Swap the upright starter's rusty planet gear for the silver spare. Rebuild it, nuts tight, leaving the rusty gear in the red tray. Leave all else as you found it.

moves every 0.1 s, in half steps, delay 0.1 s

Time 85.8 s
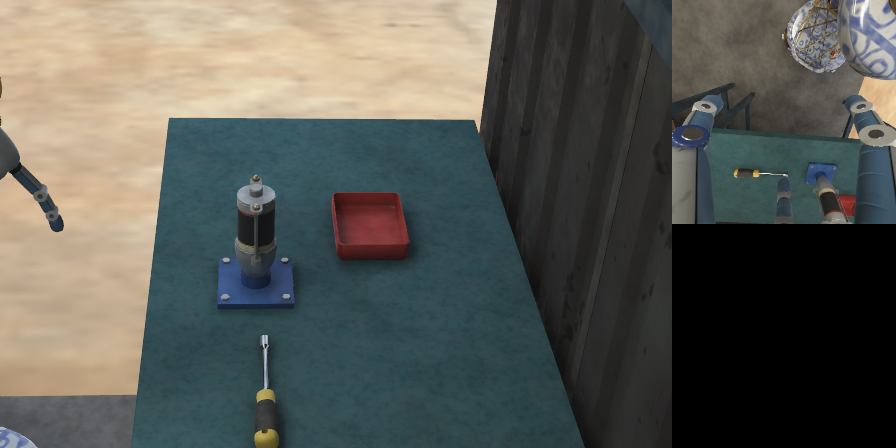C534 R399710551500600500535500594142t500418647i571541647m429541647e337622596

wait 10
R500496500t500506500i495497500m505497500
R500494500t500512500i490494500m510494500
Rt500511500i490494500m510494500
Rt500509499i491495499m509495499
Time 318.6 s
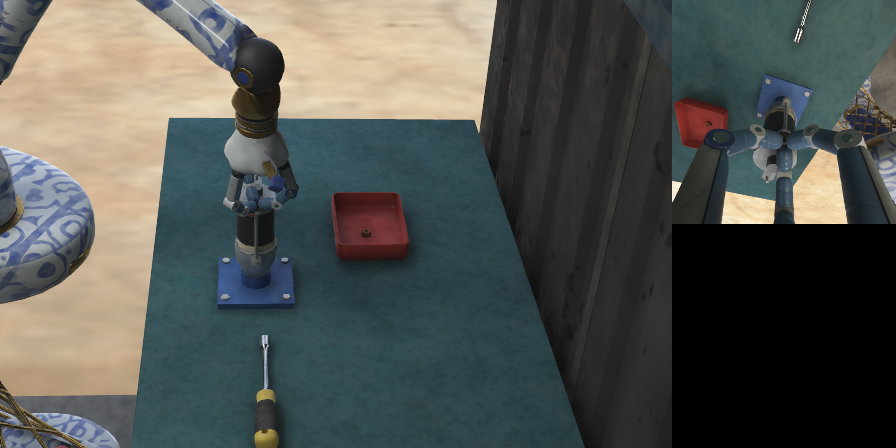C534 R483728595499599512401497513006t500489633i509506633m490506633e413634614

R500460553499448494500t500492500i507503500m494503500
R500472577497422493500i505502500
R503486593496406491500m497501499
R503496599496400491500m499500499
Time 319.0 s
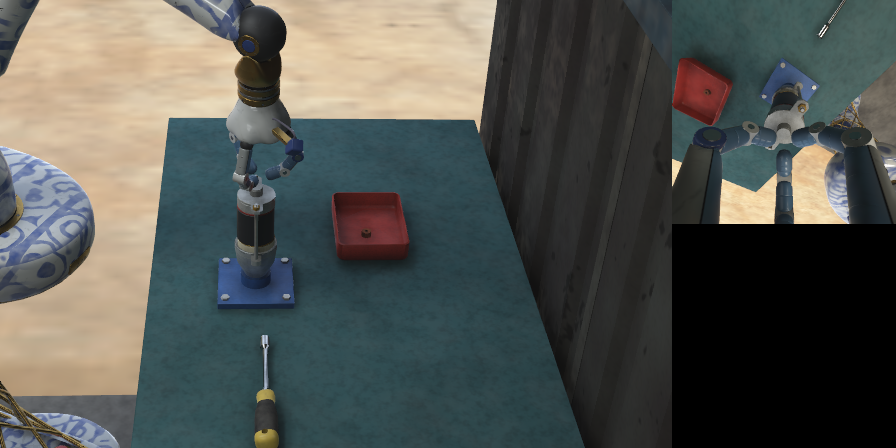C534 R483721603499599511401500486019t500482633i515509633m485509633e409632616

R503502601498398490500
R502512597498396490500
R503524589496394491500
R501542579497394493500
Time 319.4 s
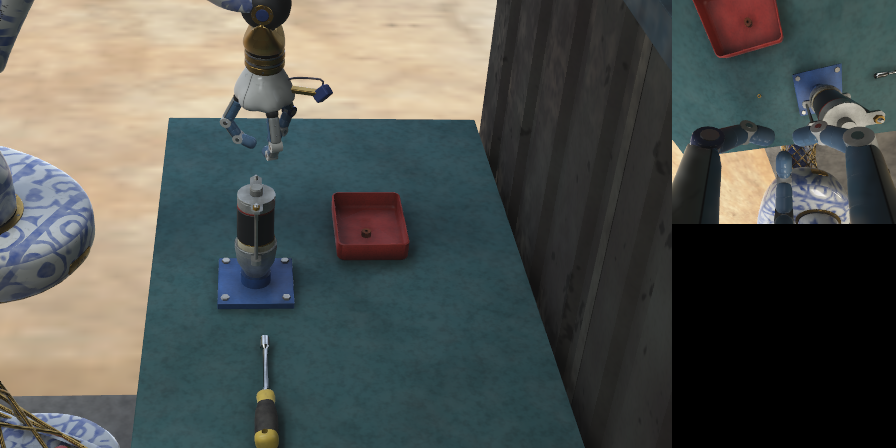C534 R484721627499600507446505416023t500480633i517510633m483510632e407631620

R501558569497394494500
R502576551497396494500
R501588536497398494500
R501596526497396496500
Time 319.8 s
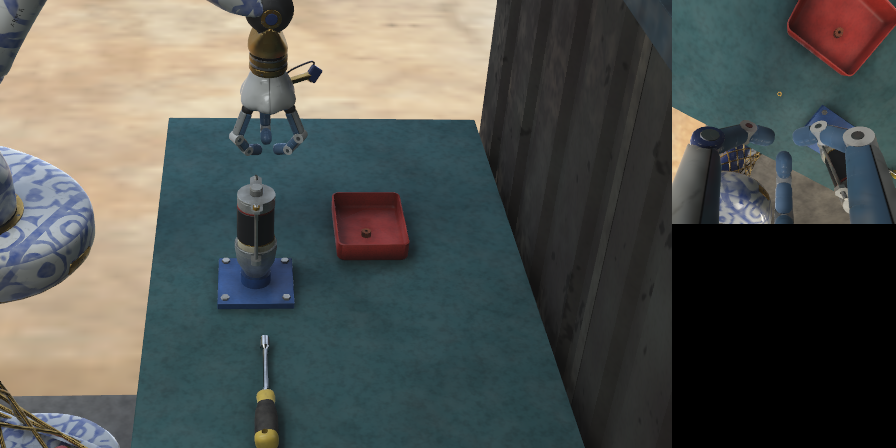C534 R484731641499600503514504401023t500480633i517510633m483510632e413635624

R501598518497400496500
R500596510498412498500
R499588506498432498500
R500568502500462498500
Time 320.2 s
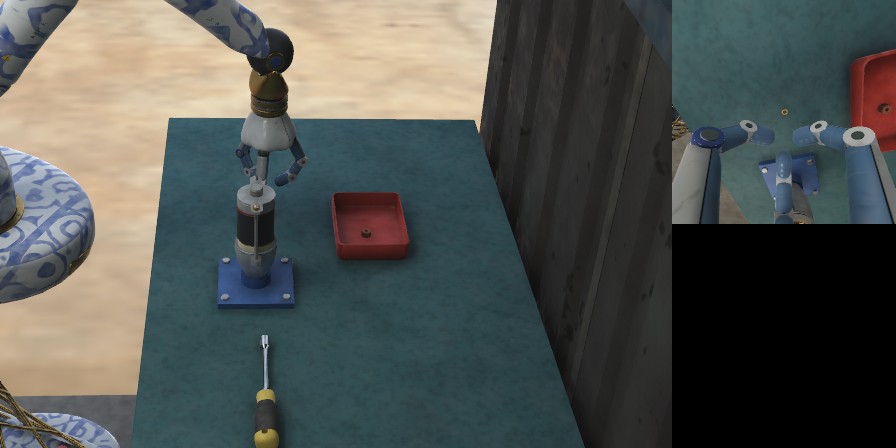C534 R484754646499600500582501443023t500480633i517510633m483510632e423642625

R500544500500486498500
R498518500
R498504500
hold
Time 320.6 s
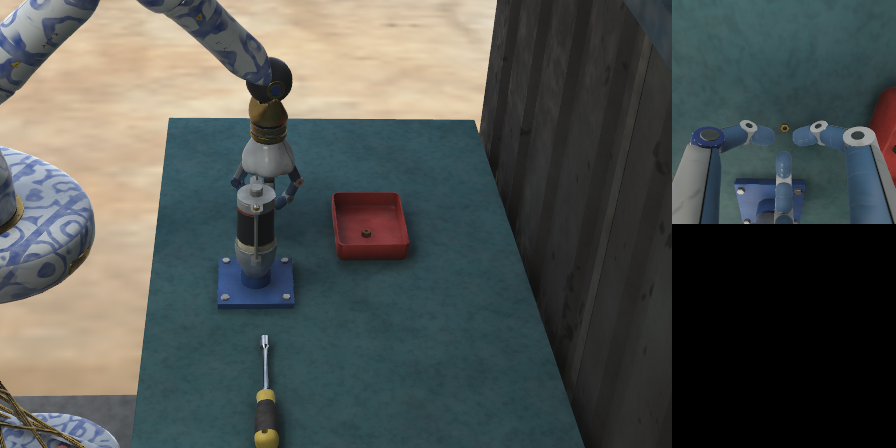C534 R484765647500600499591500459023t500480633i517510633m483510632e428647625

hold
R502508498t500503500i497498500m502499500
R502518498t500502499i498499499m502499499
R504530497t500505498i494497497m506497497
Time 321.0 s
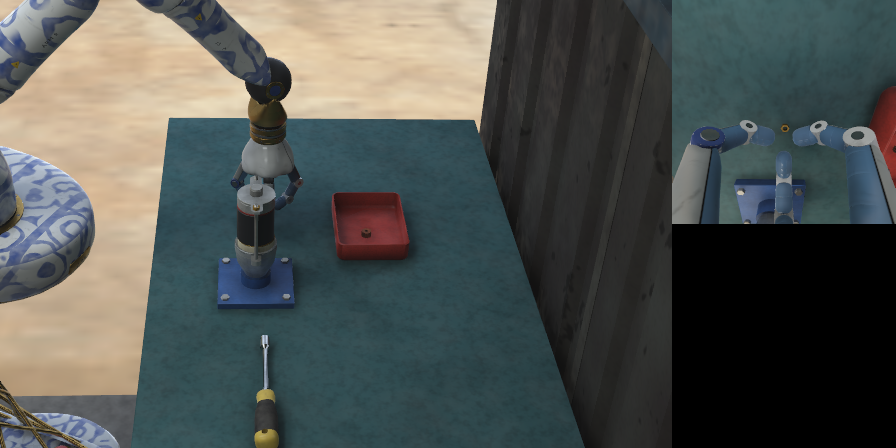C534 R484765647500600500591500459023t500480633i517510633m483510632e428647625

R504534499t500501500i499499500m501500500
R502528500t500503499i496497498m504498498
R500518500502498500500t500500501i501501502m499500502
Ri501501501
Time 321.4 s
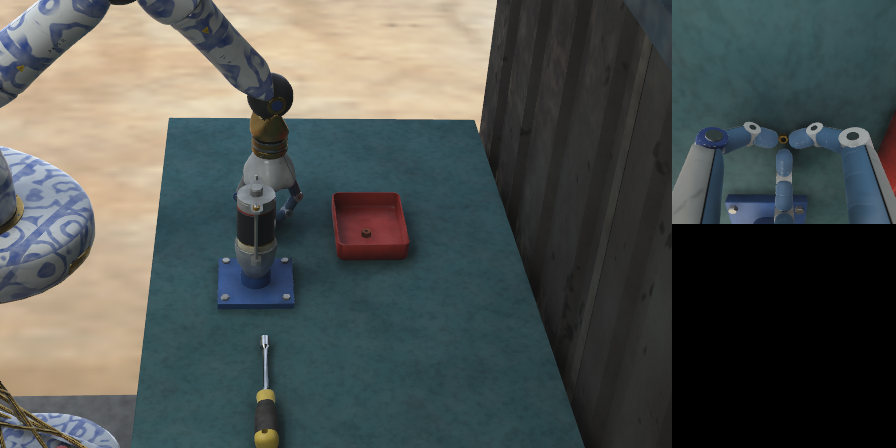C534 R484772646500600500591500459014t500484632i513507631m487508631e431650626

R500502498500500500500
R500498500
hold
Rt500503500i498499500m502499500
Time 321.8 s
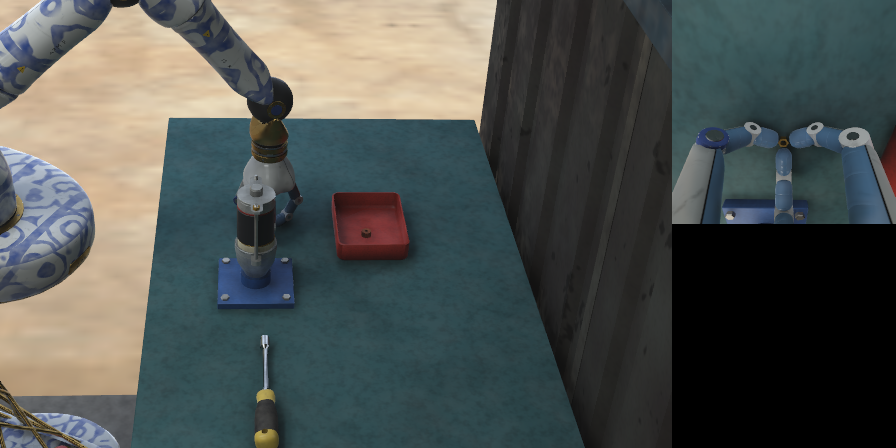C534 R484773646500600500591500459015t500484632i513508632m487508633e432651626

Rt500505500i496497500m504498500
Rt500505500m505498500
R500500500t500505500i496497500m505498500
Rt500504500i496498500m505497500
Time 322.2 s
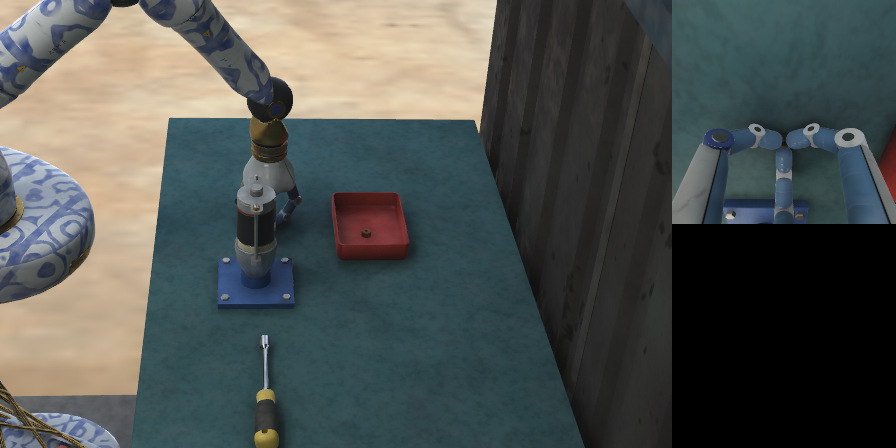C534 R484773646500600500591500459007t500489633i510506633m490506633e432651626

Rt500501499i498499498m502499498
Rt500502497i495498496m504497496
hold
Ri496498497
hold
Rt500502499
Rm504498497
hold
R500498500
R500488500
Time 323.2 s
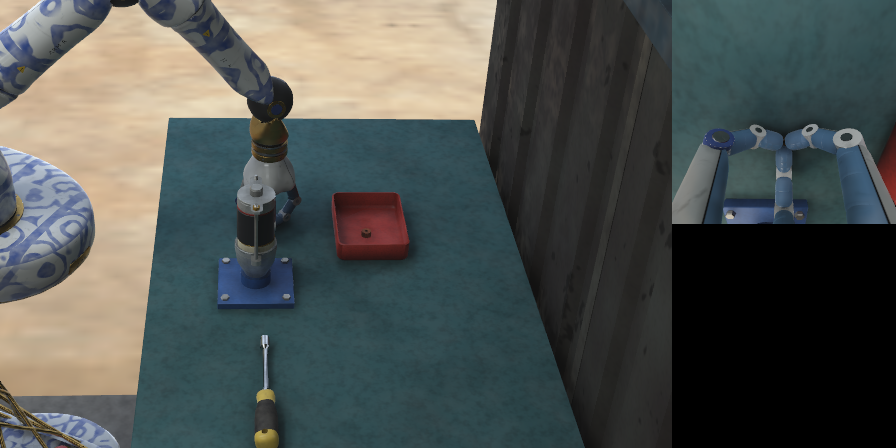C534 R484773646500600500591500459005t500490632i509505632m491505632e432651626

R500472500
R498442500t500503498m505497497
R500416500t500504498i495497497m505497496
R500400500t500504497i494497496m506496495
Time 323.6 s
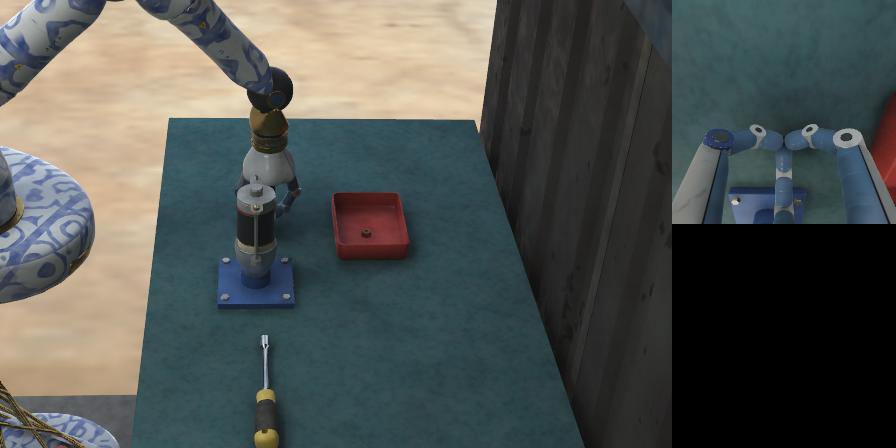C534 R484766646500600500591500459005t500490632i509505632m491505632e429647625

R500394498500494500500
R498398492500464500500
R497408486498430502500
R499424482498404502500
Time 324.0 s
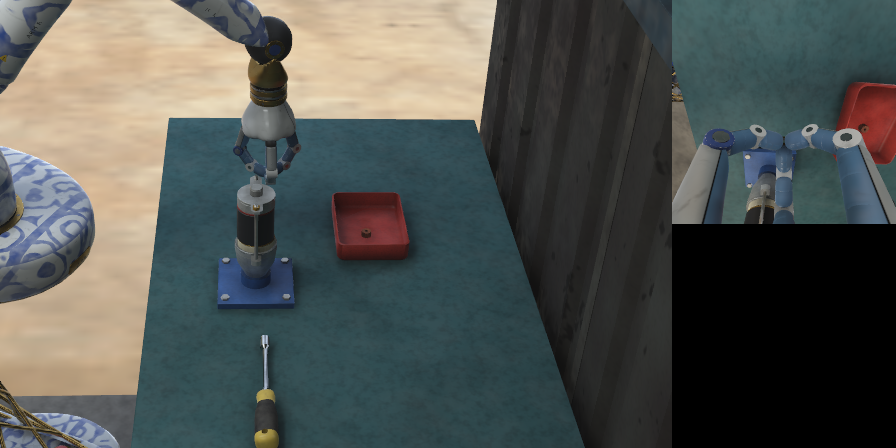C534 R484745646501600500595499470005t500490632i509505632m491505632e419638621

R498440480498388500500
R500450478500384500500
R499454476498382502500
R497460474498382502500
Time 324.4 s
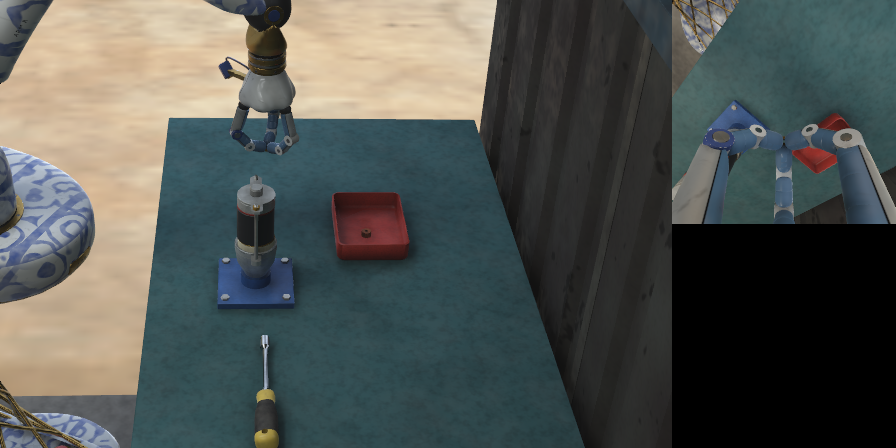C534 R484731642501600500593499537005t500490632i509505632m491505632e414634615

R497464472500382500500
R496470468500382500500
R497476464498382500500
R496482460498384500500
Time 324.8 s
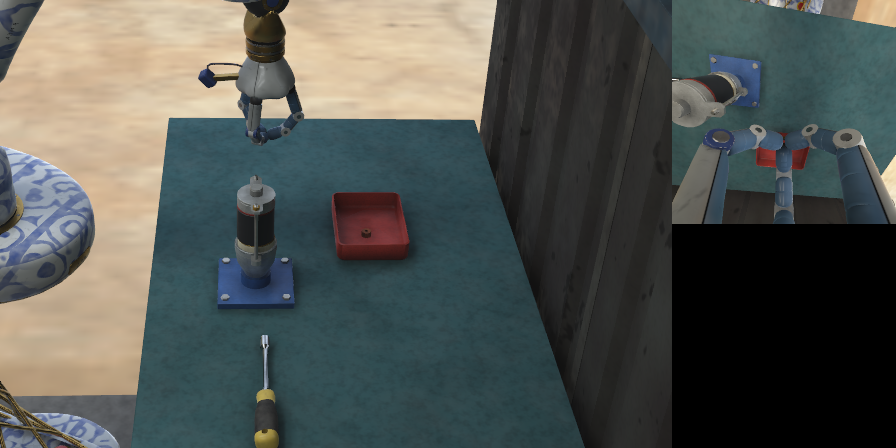C534 R483723637500600500530499595005t500490632i509505632m491505632e411633608

R496486458498382500500
R495492454500384500500
R495498450500384502500
R494502448498384500500
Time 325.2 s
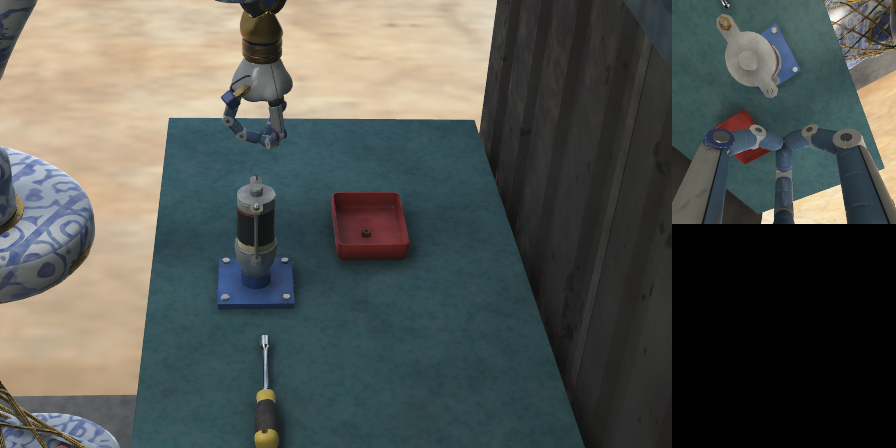C534 R483719626500600500437500577005t500490632i509505632m491505632e408632602

R495504450498386500500
R497512462500412500500
R497518476500444500500
R498512488500472500500
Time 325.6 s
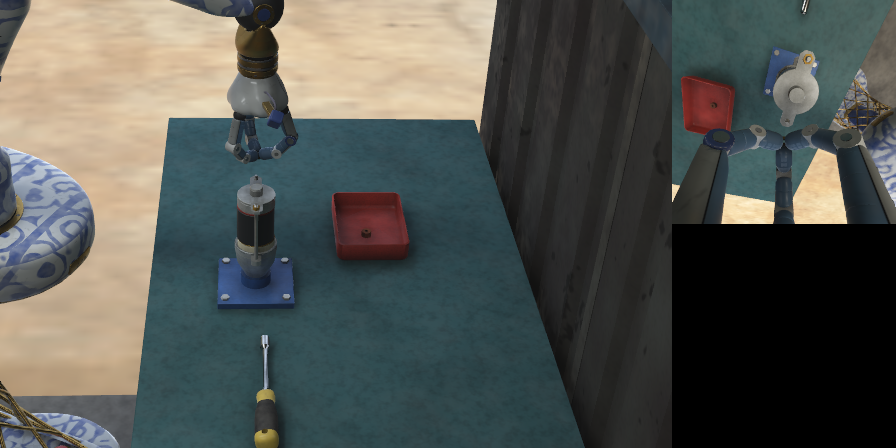C534 R482720617500600500401500516005t500490632i509505632m491505632e407633594

hold
hold
Ri495496495
R500502500
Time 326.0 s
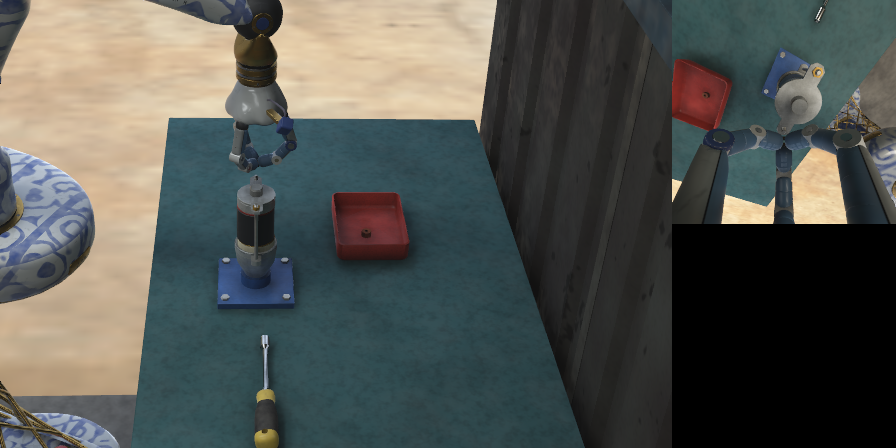C534 R482722615500600500400500497005t500490632i509505632m491505632e407633593

R500508500
R500516502
R500518502
R500516500
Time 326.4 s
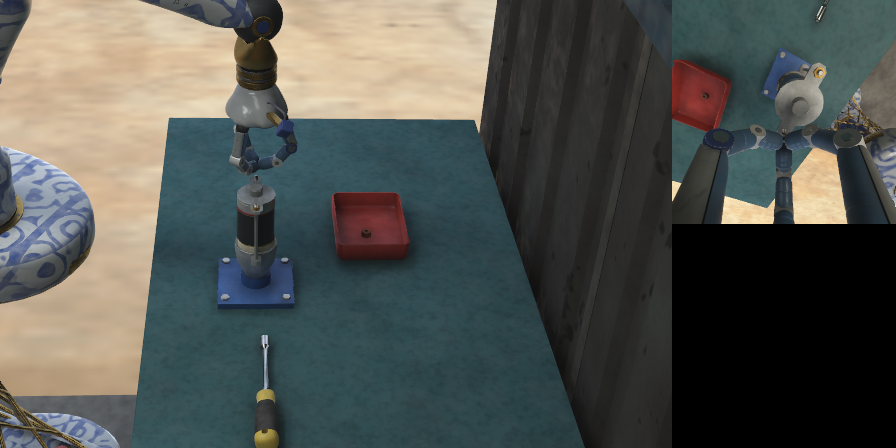C534 R482724615500600500400500497005t500490632i509505632m491505632e408633593

hold
hold
hold
R498502502
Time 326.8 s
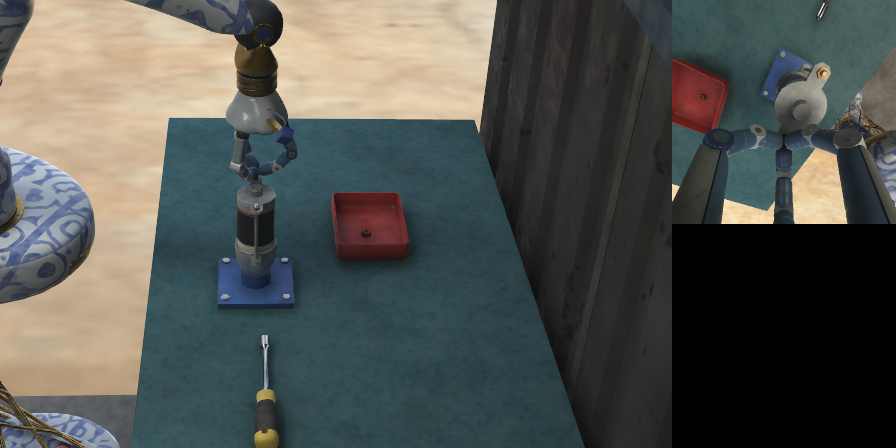C534 R482726615500600500400500498005t500490632i509505632m491505632e408634592

R498506502
R498508500
R498508500
R500504500
